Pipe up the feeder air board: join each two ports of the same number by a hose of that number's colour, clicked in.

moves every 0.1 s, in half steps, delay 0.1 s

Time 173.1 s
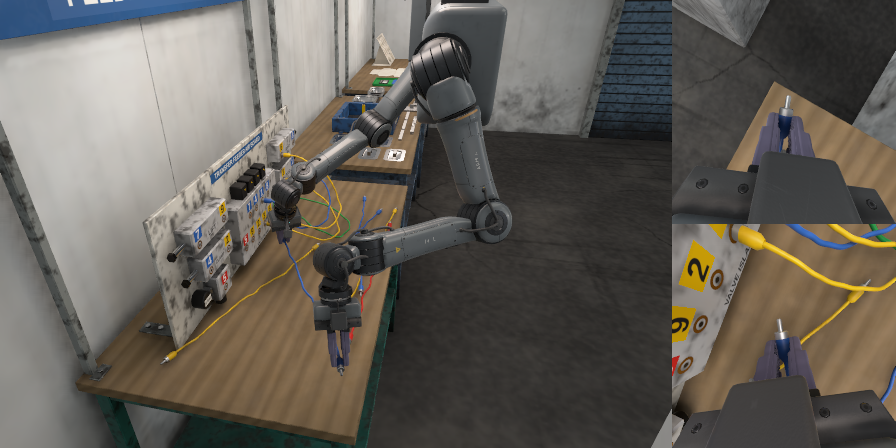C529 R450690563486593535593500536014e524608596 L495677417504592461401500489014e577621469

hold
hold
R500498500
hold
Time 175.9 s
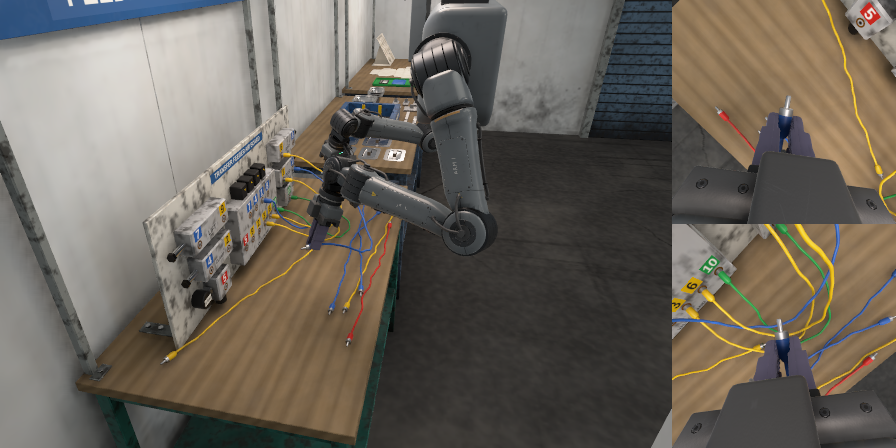C529 R488652615474593526570500571014e580627634 L476658511464592487467501594014e560619453

R515490568500490500500 L486500610502526498500
R513490567500488500500 L484500608502528498500
R511490567500488500500 L484500610502528500500
R509490568500490500500 L484500608500528500500
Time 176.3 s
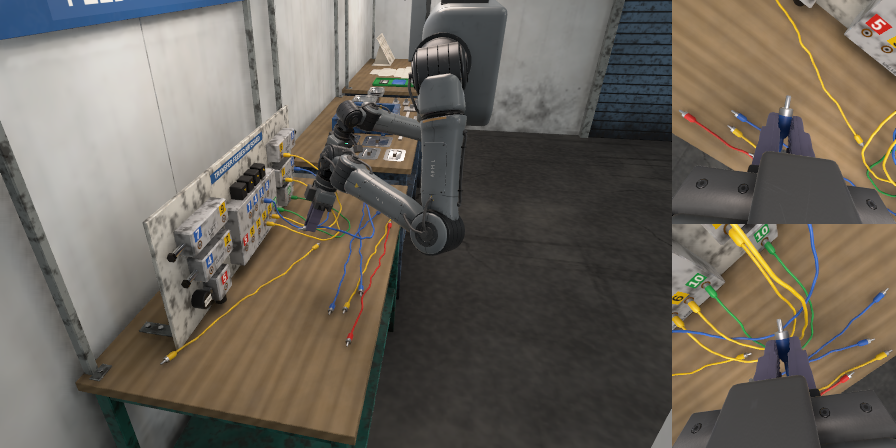C529 R491651628472593524565500576014e590627629 L474658532463593494485500599014e546625465

R505490569500490502500 L483502606500530500500
R504490571502488502500 L484502608502530500500
R501492569502486500500 L482502609502528500500
R497492568502486500500 L479504607502526500500
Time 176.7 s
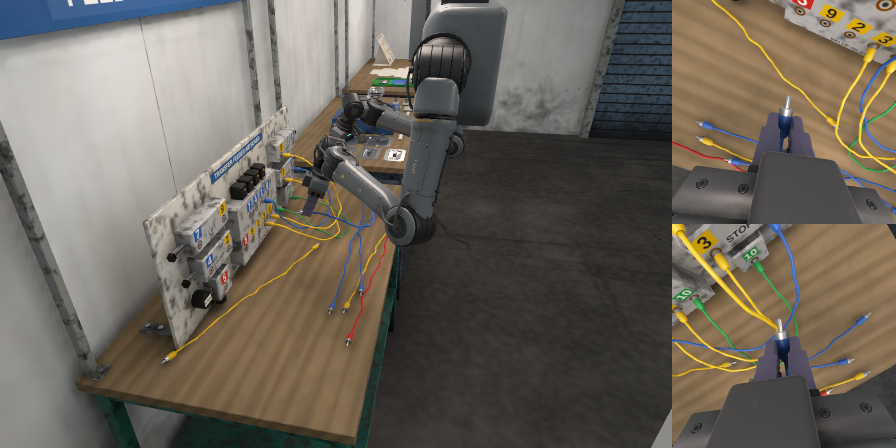C529 R492649644469593521557500582014e591629616 L470659556463593502507500600014e534627479

R491492570502484500500 L477504606500522500500
R487492571500482500500 L476506604500518500500
R477492569500478500500 L470508603502514500500
R466492567502474500500 L465510600502508500500
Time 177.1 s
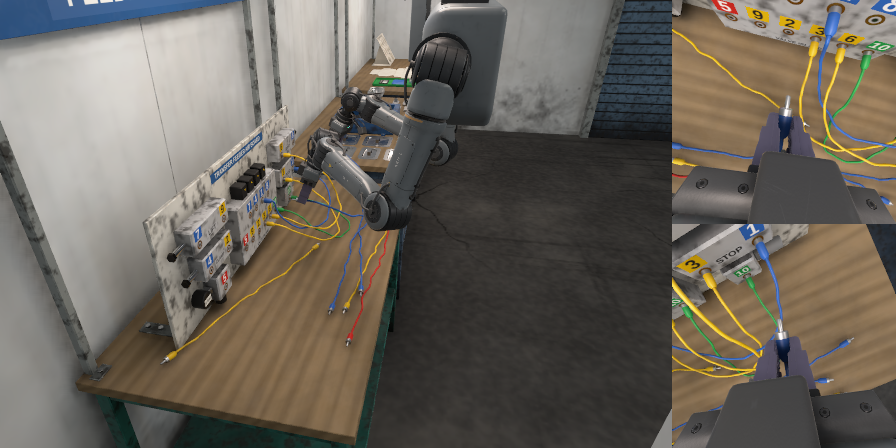C529 R489647659466593516545501589014e576629602 L464660579464593507521501598014e523625496

R448494569502470500500 L460514595
R431496565502468500500 L454520586
R420498553500474500500 L447524565
R415502542500486500500 L447524545
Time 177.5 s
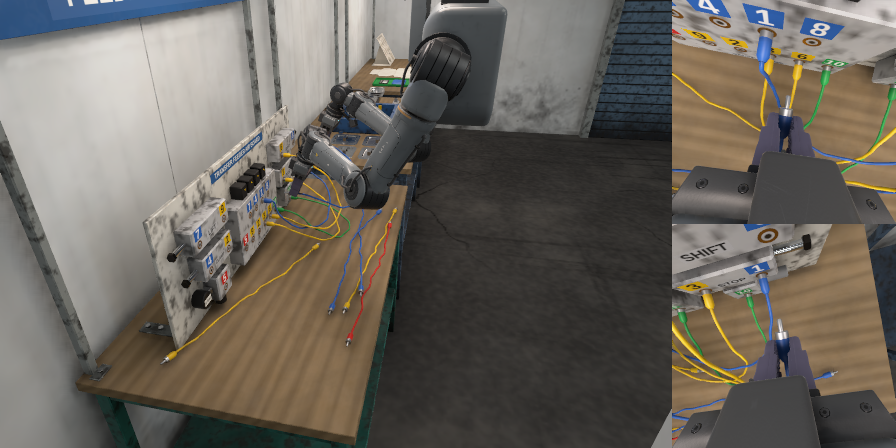C529 R476647672464593509525500597014e553626607 L454664598464593508522500597014e511618512

R428504527 L452520525
R448504516 L460514513
R471504507 L474508504e480486511
L490502500
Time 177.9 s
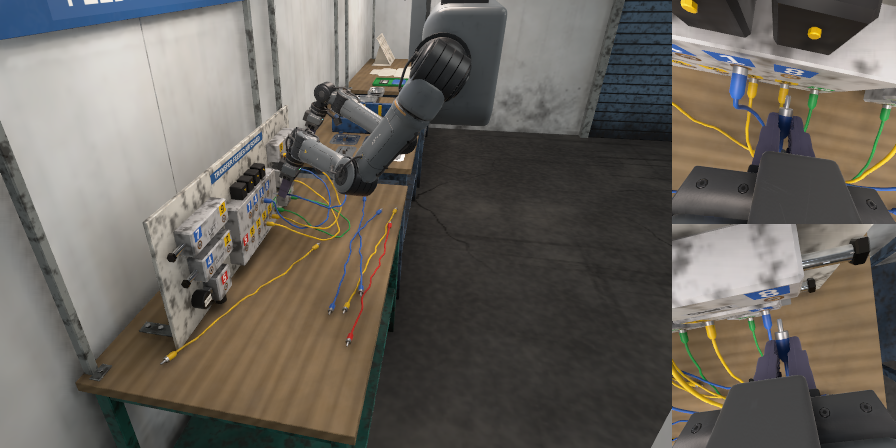C529 R463648677463593508523500597014e548624616 L445668602463593508522500597014e506614517

R498500498
L502500500
hold
hold
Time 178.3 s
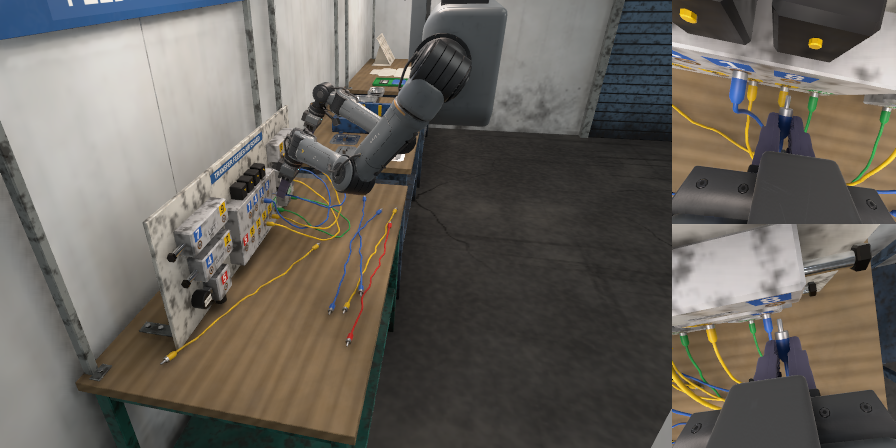C529 R463648677463593509523500597014e548624616 L446668602464593508522500597014e505613517

R492500500 L492500502
R484498502 L484500504
R482498504 L482498504
R486500503 L486500503
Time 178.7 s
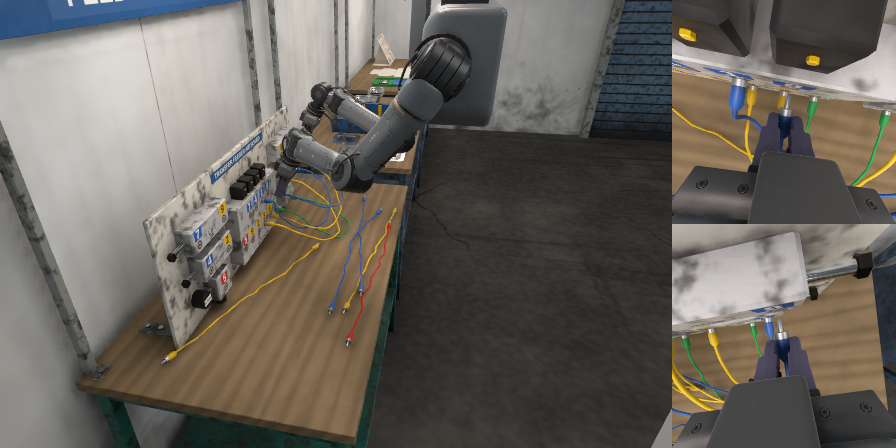C529 R460648677463593509523500597014e546624618 L443668602464593508522500597014e504612518

R488500503 L488502503
R484498504 L484500504
R480496502500498502500 L478496503500500502500
R476494501 L474494502
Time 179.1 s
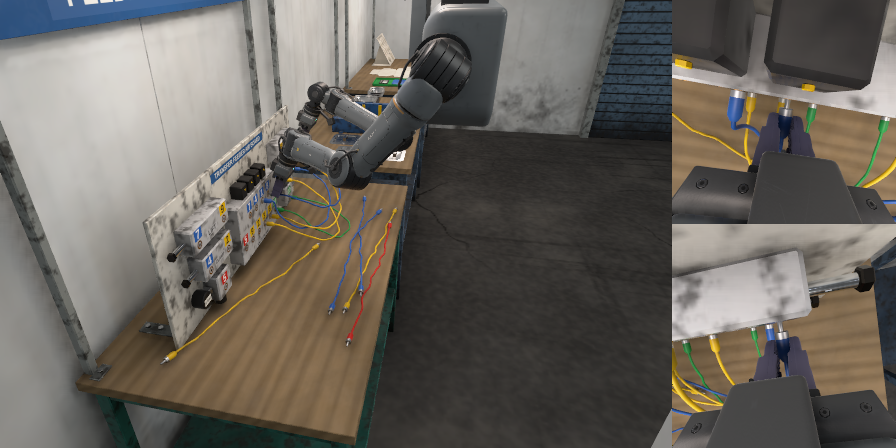C529 R458648678464593508523500597014e545623620 L440668603464593508522500597014e503610520

R468492503501498506500 L468490503503498503500
R464490502 L464488502
R459486501502498508500 L456486504504498507500
R453484502504498509500 L449484503
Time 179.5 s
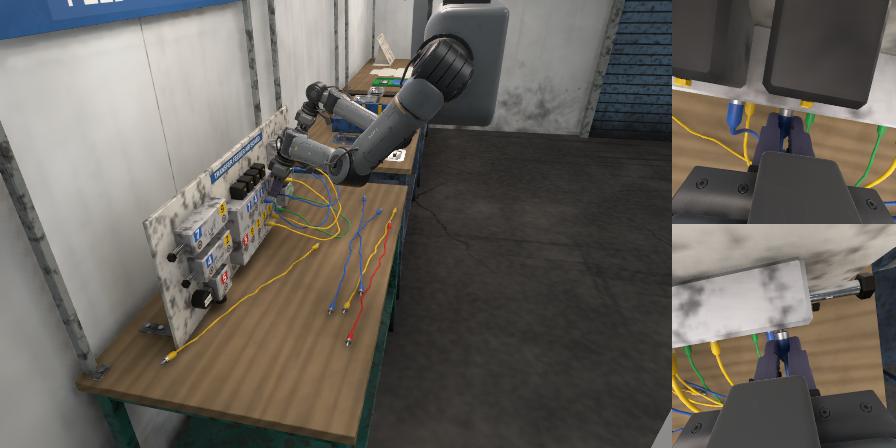C529 R457648678464593508523500597014e543622622 L438668603464593509522499597014e501609521

R455484502 L455482502
L455482502502496510500
hold
hold
R469488501500498508500 L466486502502498508500
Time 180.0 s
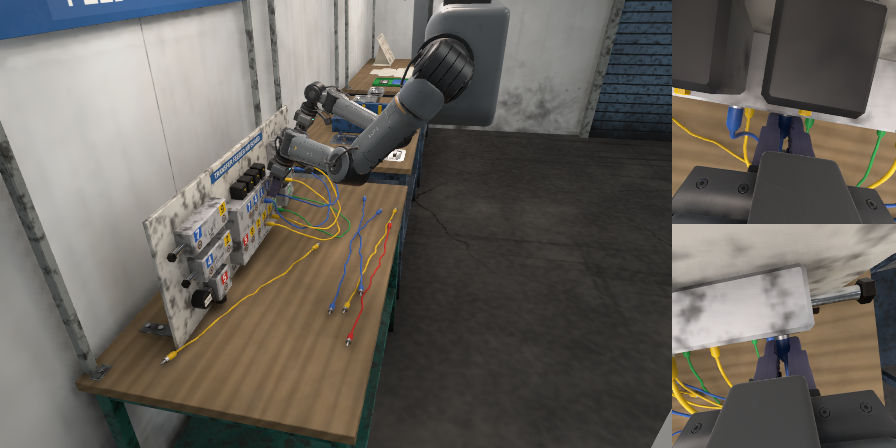C529 R456648678464593509523499597014e543622623 L438668603464593509522500597014e501608522

R480492501499498506500 L478490501501498506500
R490496500499498504500 L490494500501498504500
R498498498498500502500 L498498500500500502500
R502500498 L502498500
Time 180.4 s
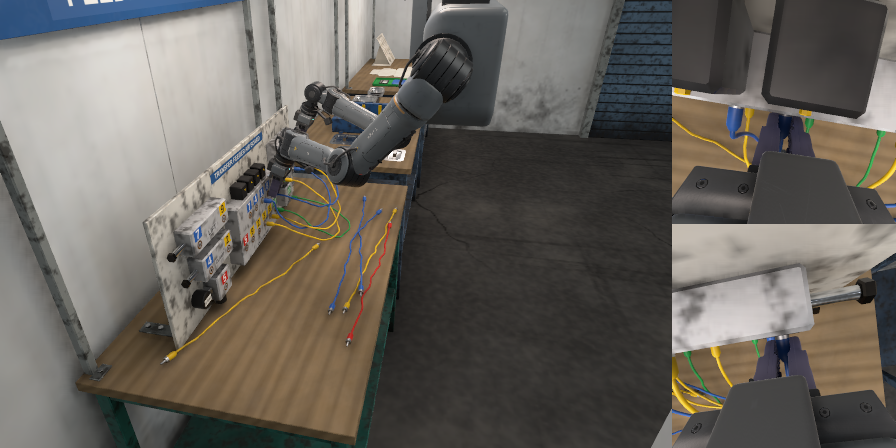C529 R456648678464593508523500597014e544623622 L438668603464593509522499597014e502610521

R503500497500500502512 L504500499498500502512
R502500498
R500500498 L502498500500500500500
hold
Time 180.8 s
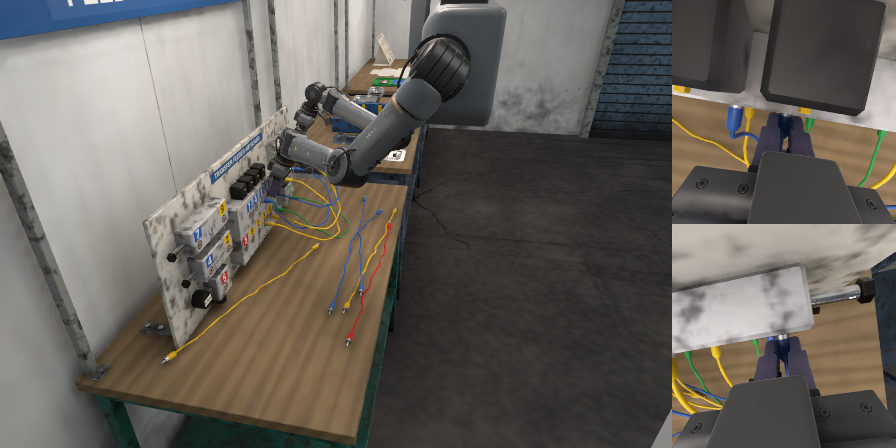C529 R456648678463593509523500597026e544623621 L438668603463593508522500597014e502610521

hold
hold
hold
hold
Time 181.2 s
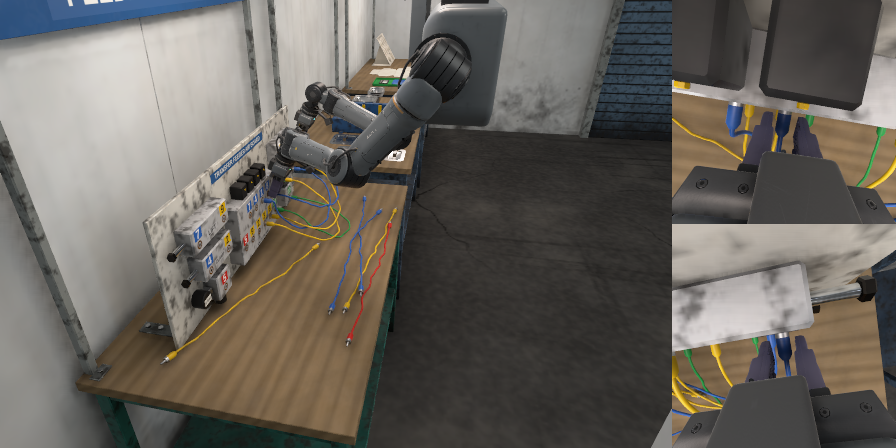C529 R456648678463593509523500597026e545623621 L439668603463593509523500597026e502610521

hold
R515484495 L511482495
R532468487500500502500 L519462485
R553466472501502506500 L522456460500498500500
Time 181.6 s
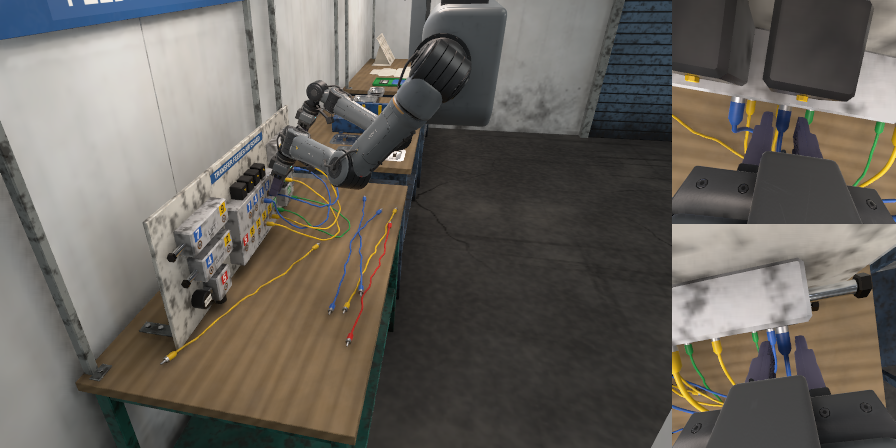C529 R461643676462592509523500597026e545623618 L442662601463593509523500597026e504612519

R566474456502504510500 L516460435500494500500
R569490443505514513500 L503482415498484500500
R564504440506524517500 L487504409498476500497
R555510444506526517500 L481514416500472498500
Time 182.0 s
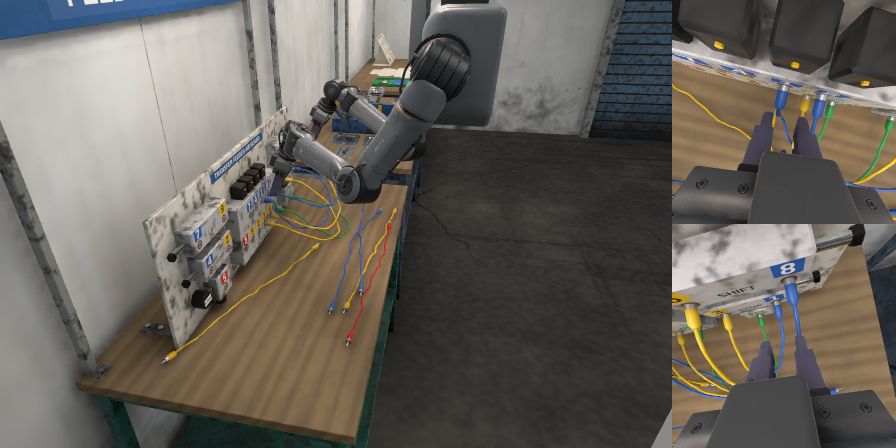C529 R475641664454587518535499594026e563628605 L441659583463593503509500600026e509618508

R544510451507528515500 L483514424500470500500
R533510456505526511500 L484512438500472500500
R528512459504520507500 L489508449500476500500
R522508460501518506500 L487508452500478500500
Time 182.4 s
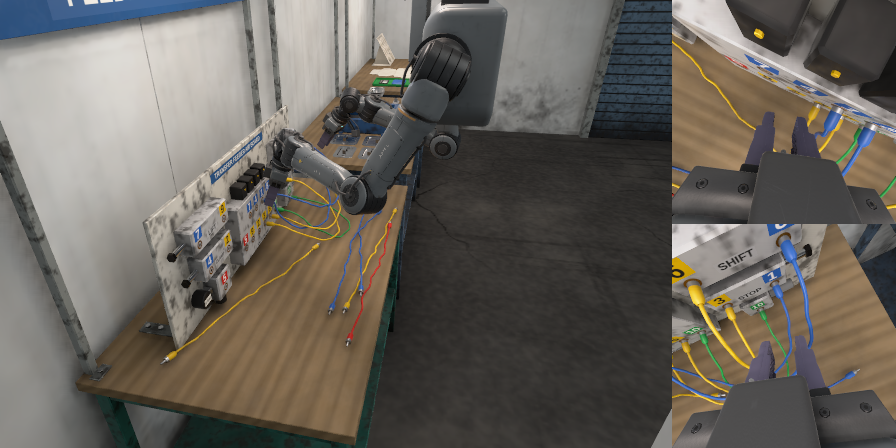C529 R482643655452583529550499586026e594627630 L438661571463593497491500600023e511620500

R524510460501520504500e529436664 L487508452500478500500
R528514453500522502500e492422664 L487510443498474500500
R532514452500526502500e460424638 L484510438498472500500
R539518446498530498500 L484512428500470500500
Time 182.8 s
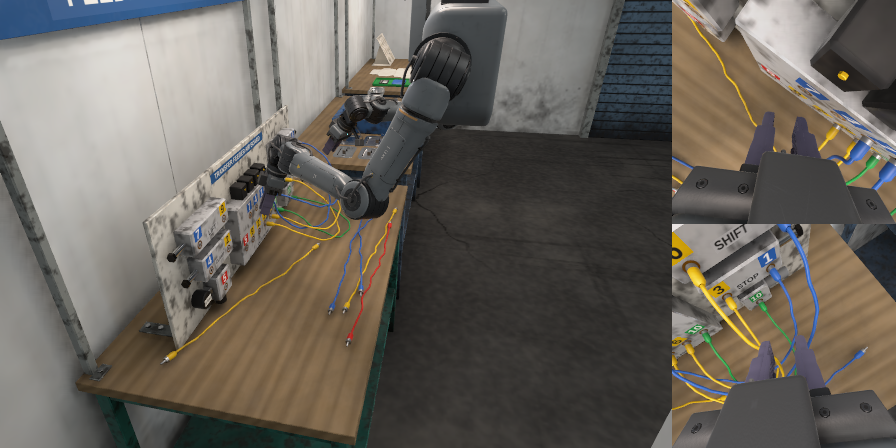C529 R489646645455581538564499577026e593610665 L435664559464593489472500596023e512621495

R542518439497532495500 L484514420500466500500
R544518431494534493500 L483514416500462500500
R542518431490536494500 L483514418500464500500
R543522429488536494500 L483516416500464500500
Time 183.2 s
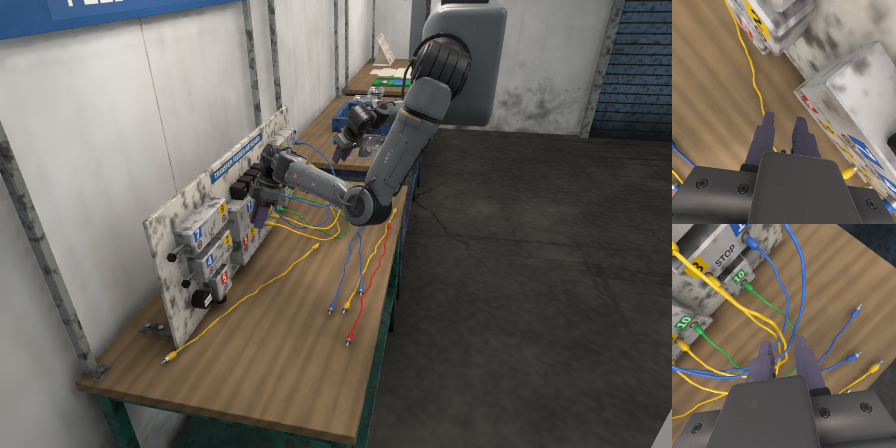C529 R498650631469584544582500558026e583611667 L431667541468593481448500585023e513621488

R547526426488534492500 L482520414498464500500
R545534428488528492500 L481528416498470500500
R543544435490520494500 L482538420500478500500
R533548454493512497500 L489542443500488500500
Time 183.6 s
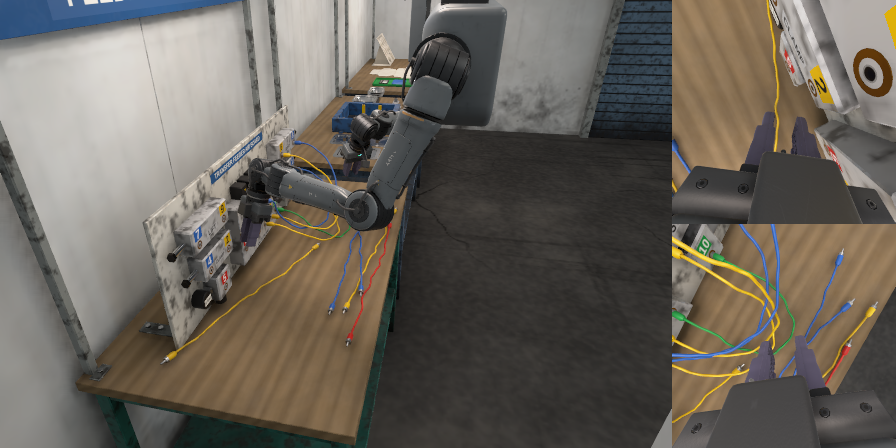C529 R508658615482589542592500539026e580617658 L427673522474593474430500571023e514621482

R517544476 L495542470
R505530493 L498528490
hold
L498500500
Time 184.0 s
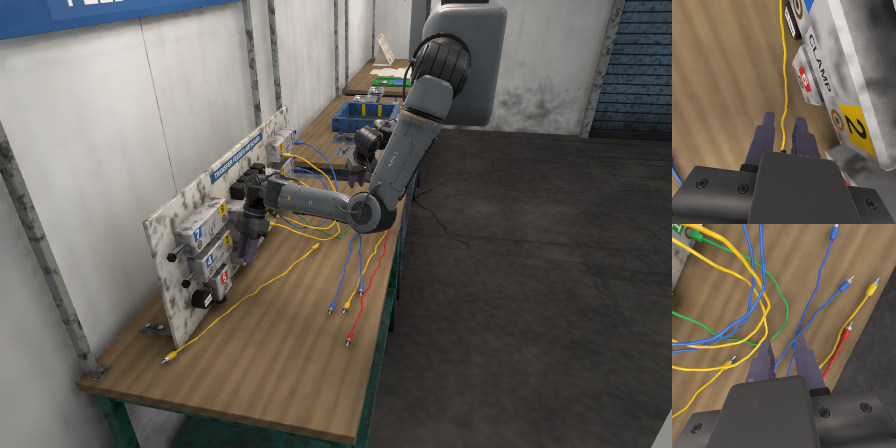C529 R511664612483590541593500537026e579618658 L427679518474593473429500570023e515621481

hold
hold
L500500500500498500500
R500502500 L500502500
R500512500e503512497 L500512500e498510498
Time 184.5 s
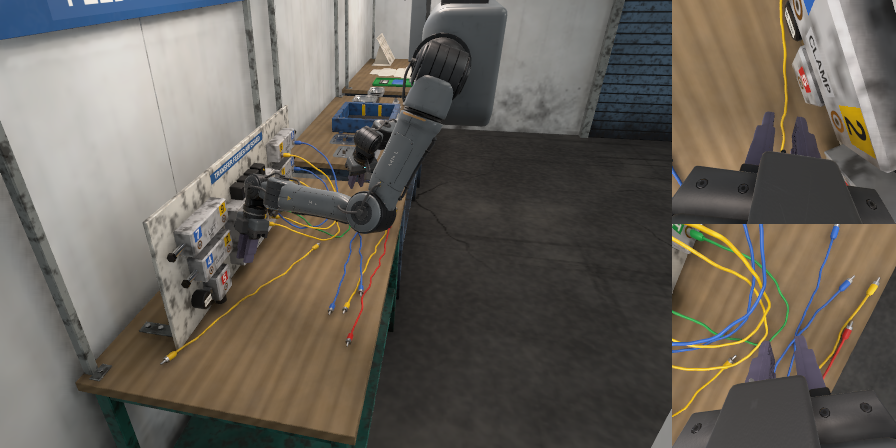C529 R511664612483590541593500538026e579618657 L427679518474593473428500569023e514621481

R500526500e503528497 L500526502e497526497
R502540500e502540500 L502540500e500538498
R500550500e500540502 L500550500e500542500
R500550502e498540502 L500550500e500540500
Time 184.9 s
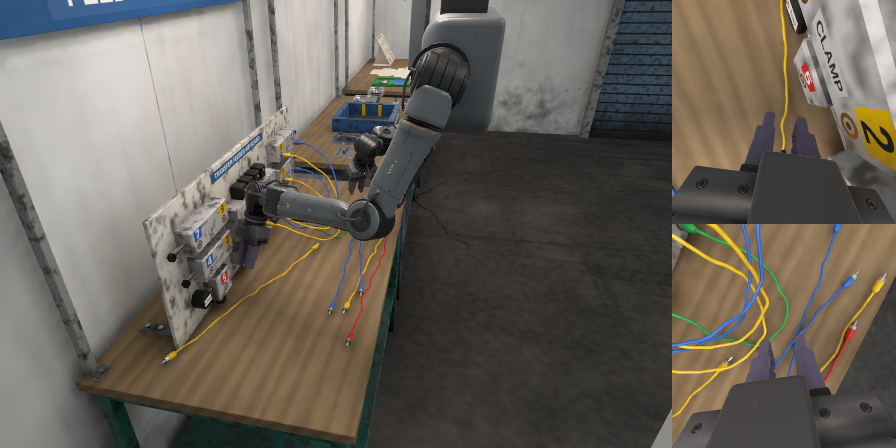C529 R511673612483590541593500538026e580625657 L427688518474593473428500569023e514628481

R500544500e500540502 L500544500e500540498
R500540500e500540500 L500540500e502540498
R500538500e500540500 L500538500e502540500
R500538500e500540500 L500540500e502542500
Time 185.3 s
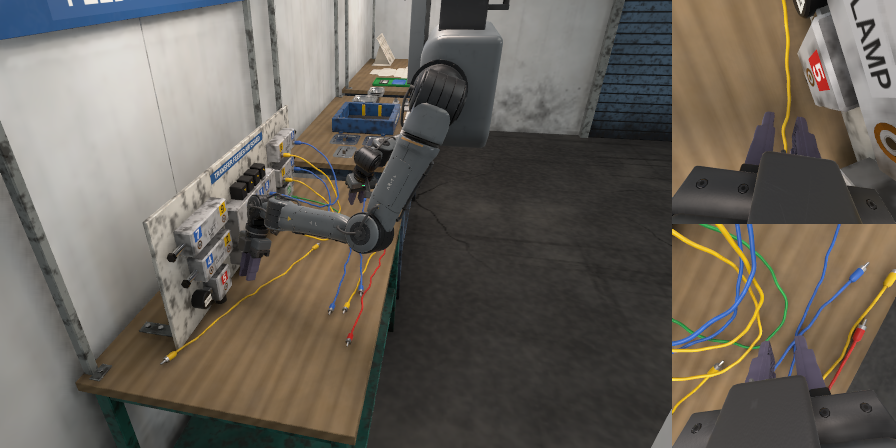C529 R511683612483590541593500538026e580634657 L427698518474593473428500569023e514637481

R500536500e500542500 L500536500e502542500
R500526500e502540498 L500526500e502540498
Re502522498
hold
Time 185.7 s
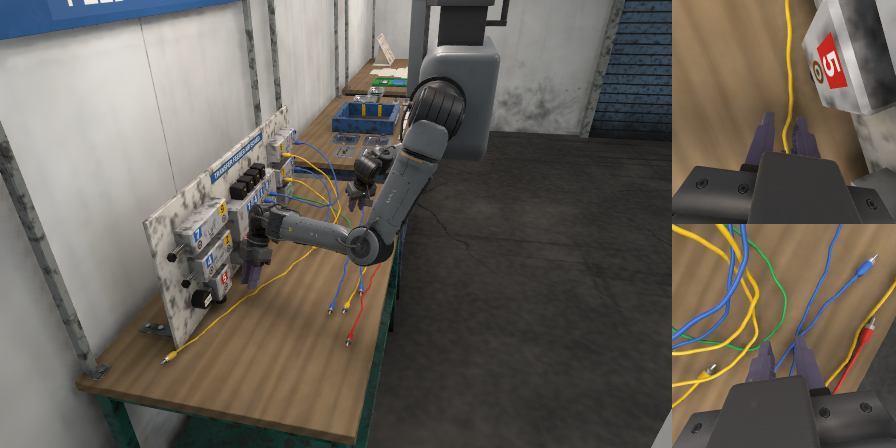C529 R511688612483590541593500538026e580641657 L427703518474593473428500569023e514645481

hold
hold
hold
L496514501500506500500
L490530502500510500500
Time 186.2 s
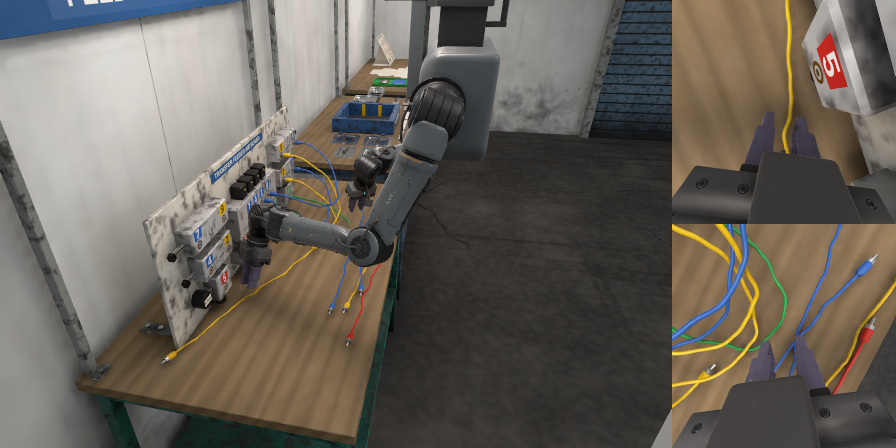C529 R511688612483590541593500538026e580641657 L426703518474593473429500571023e514644481

L488540503500512500500
L488540503500512500500
L492534502
L494524501
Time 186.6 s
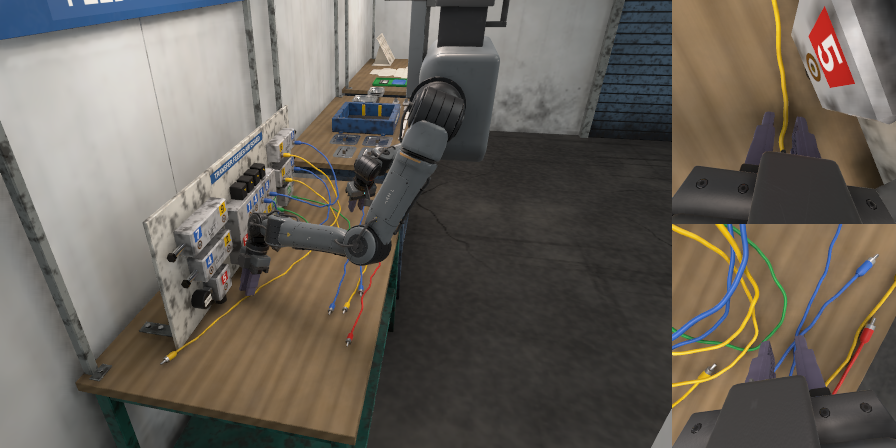C529 R511688612483590541593500538026e580641657 L424711519472593475434501576023e512643482

L498512502
hold
hold
L500500498500500500484
